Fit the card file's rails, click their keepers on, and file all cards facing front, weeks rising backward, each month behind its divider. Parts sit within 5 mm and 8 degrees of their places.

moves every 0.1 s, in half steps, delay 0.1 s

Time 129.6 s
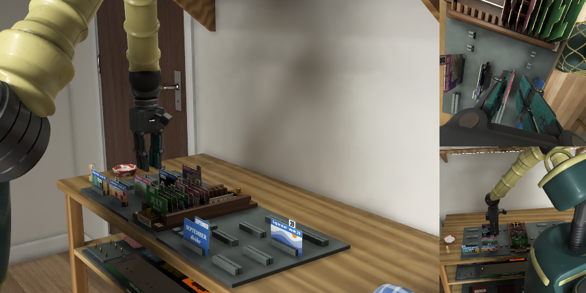C513 R451604646500600500418500443024e457456566

hold
R500510500
R500520500
R500526500
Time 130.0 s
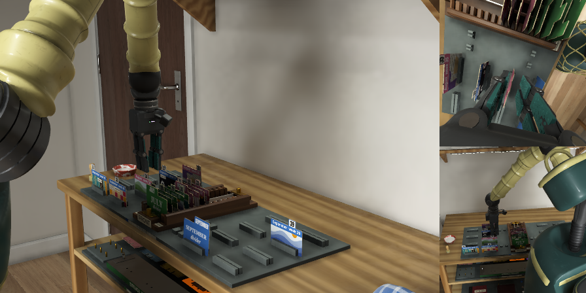C513 R451604646500600500418500443024e457456567

R500524500
R498520501
R499514503
R500508500
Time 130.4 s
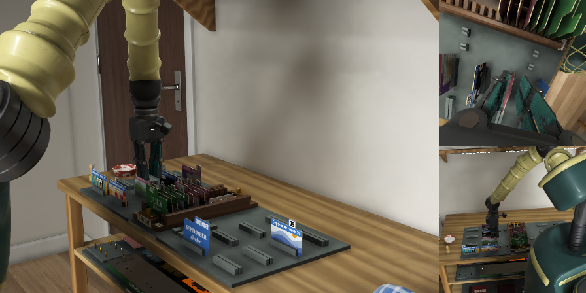C513 R451610647500600500418500443024e457459570

hold
hold
R500498500500500500476
hold
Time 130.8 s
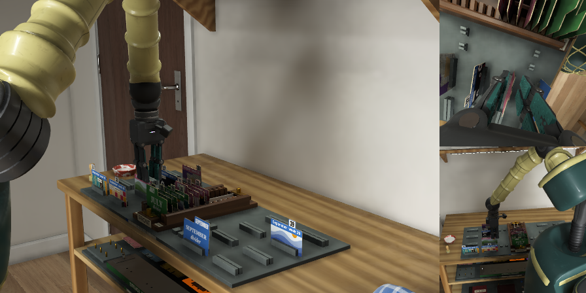C513 R451611647500600500418500443024e457459570

R500500500
hold
R500496500
R500480500
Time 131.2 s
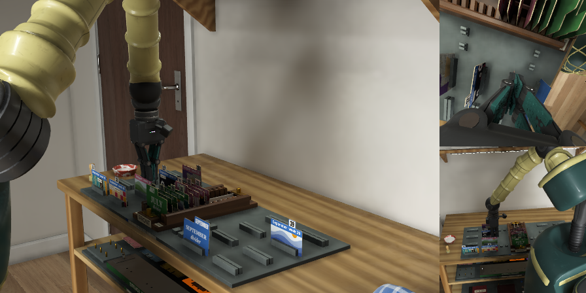C513 R451611647500600500418500443000e457459570

R500458500
R499434498
R502418496
R514408489497500499500
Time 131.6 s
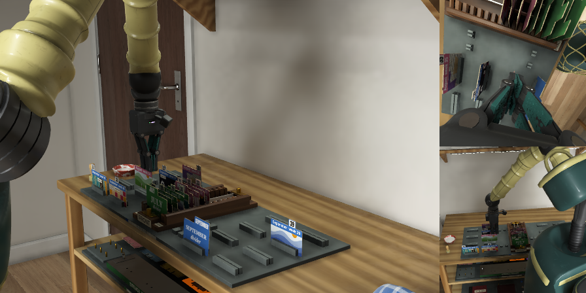C513 R451602647500600500418500443000e457455565

R531410478496500498500
R556434462496500498500
R575460447493500497500
R585478441493500497500
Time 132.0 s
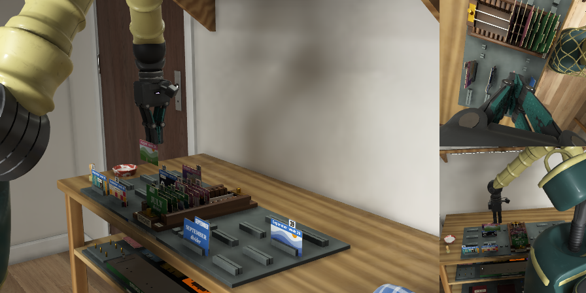C513 R460583640502600498418500443000e461444550

R587488440495500496500
R586490438495500496500
R584496439495500496500
R579522445495500496500
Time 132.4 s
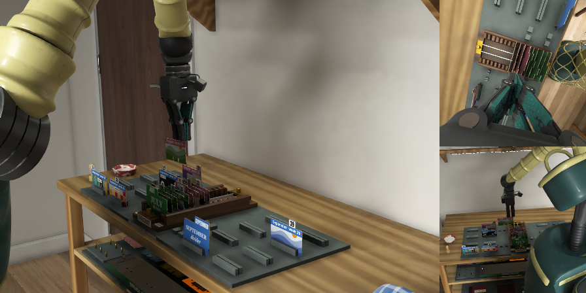C513 R477580628504600495418500443000e468442541

R568550454495500496500
R542570473495500496500e526528522
R519574488
R505554497
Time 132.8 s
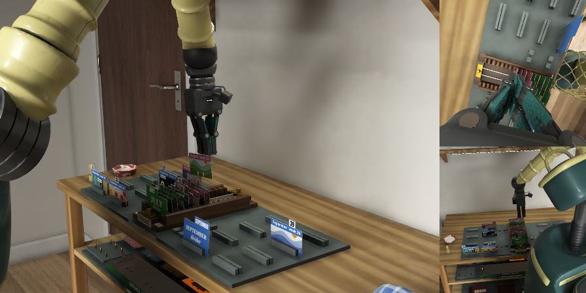C513 R491589618505600492418500443000e475445540

R499528498
R499510498
hold
hold
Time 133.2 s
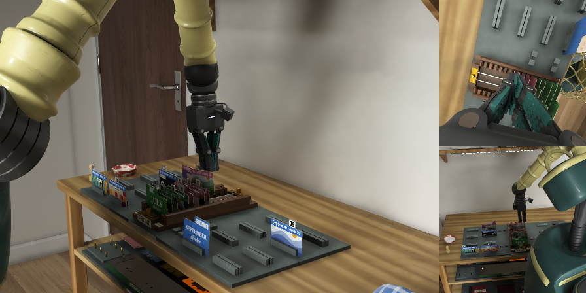C513 R492597617506599491418500443000e476448544

hold
R498508501
R498518501
R498520504
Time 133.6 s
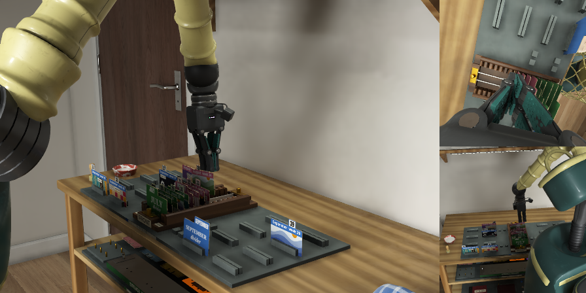C513 R492598618506599491418500443000e476449545

R496516505
R498514501503500501500
R501514497507500503500
R506520494509500506500
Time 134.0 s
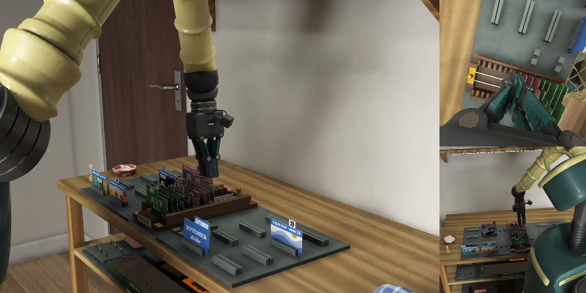C513 R492602618506600493418500443000e478451546

R506524491510500508500
R505522492509500506500
R502512496
R499504498503500501500
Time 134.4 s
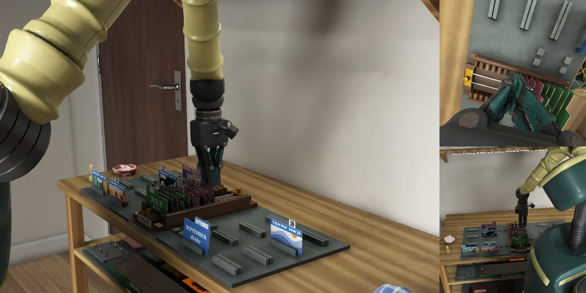C513 R493607617501600499418500443000e484453543

hold
hold
hold
R500500500498500501514
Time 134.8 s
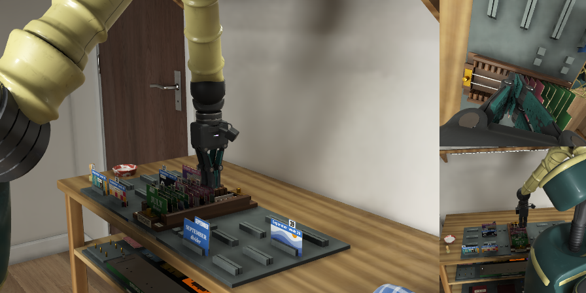C513 R493607617501600500418501443000e484453543

R500500500498500501507
R500500500500500500500
hold
R498490501
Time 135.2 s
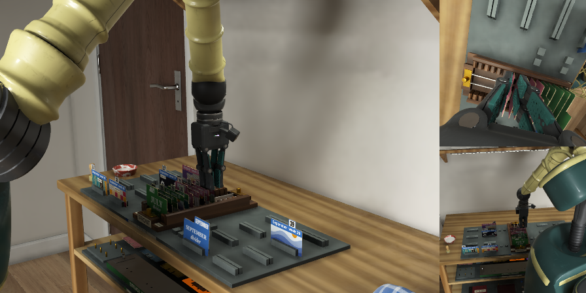C513 R493607616500600499418500443013e484454543

R500474500
R497460514
R490452540
R484458567500500500511
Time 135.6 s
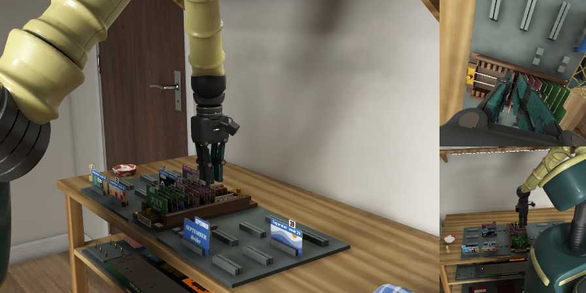C513 R492600619500600500418500443013e483451541

R481476586
R479490594
R479498597
R478504595
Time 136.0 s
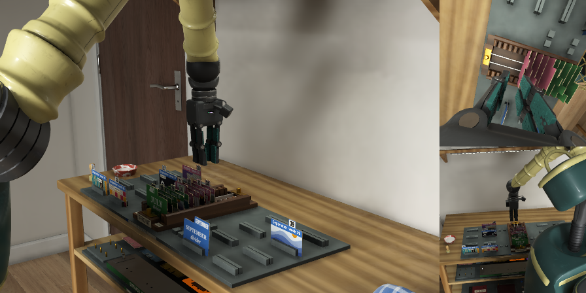C513 R489596635500600499418500443024e480454549

R478506595
R479508594
R479512594
R482520583
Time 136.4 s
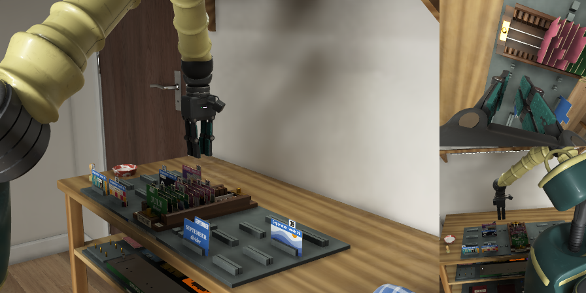C513 R484597656500600499418500443024e476464563

R485528566
R489526543
R495520518
R499512503
